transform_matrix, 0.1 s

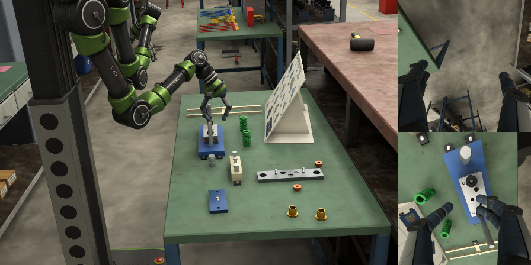R 451 116 121, 0 0 -100, -97 22 0, 42, tips 0 -30 146, 12 29 147, -12 29 146. L 100 619 255, -6 15 -99, -91 39 12, 126, tips 0 75 145, 12 -74 147, -12 -74 147. Base. Camera 452 -1563 822, -4 91 -41, 100 1 -6
right matrix: -0.225 -0.974 -0.003 0.451 -0.974 0.225 -0.003 0.116 0.004 0.003 -1.000 0.121; gripper: 0.042; thumb: 0.000 -0.030 0.146; index: 0.012 0.029 0.147; middle: -0.012 0.029 0.146
left matrix: -0.402 -0.914 -0.064 0.100 -0.909 0.389 0.149 0.619 -0.111 0.118 -0.987 0.255; gripper: 0.126; thumb: 0.000 0.075 0.145; index: 0.012 -0.074 0.147; middle: -0.012 -0.074 0.147
base: 0.000 0.000 0.000

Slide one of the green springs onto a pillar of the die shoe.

right matrix: 0.009 -1.000 0.005 0.507 -1.000 -0.009 -0.004 0.167 0.004 -0.005 -1.000 0.121; gripper: 0.043; thumb: 0.000 -0.031 0.146; index: 0.012 0.030 0.147; middle: -0.012 0.030 0.146
left matrix: -0.402 -0.914 -0.063 0.101 -0.909 0.389 0.148 0.619 -0.111 0.117 -0.987 0.254
